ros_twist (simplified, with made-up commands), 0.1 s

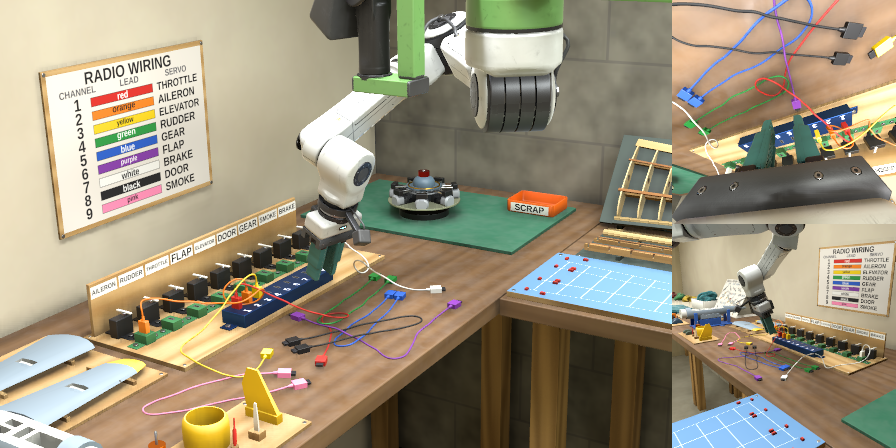R 708 7 104, 35 -7 -93, 17 99 -1, 28. Base. Camera -406 1360 756, 59 -74 -31, -79 -61 -3

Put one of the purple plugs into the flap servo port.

twist: {linear: {x: 0.052, y: 0.048, z: -0.068}, angular: {x: 0.06, y: 0.06, z: 0.17}}
gripper: {position: 0.028}
cmd_vel: {linear: {x: 0.000, y: 0.000}, angular: {z: 0.00}}
